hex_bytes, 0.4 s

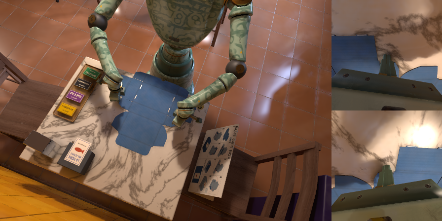R -172 1095 533, 0 100 -1, 10 1 100, 0. L 165 1095 400, -1 100 0, -58 0 -82, 0. Base. Camera 1857, 8 92 39, 100 -8 0

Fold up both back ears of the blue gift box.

7EB7EE79E8B3559809FFF7F180E79275754E7FBFF2800800800
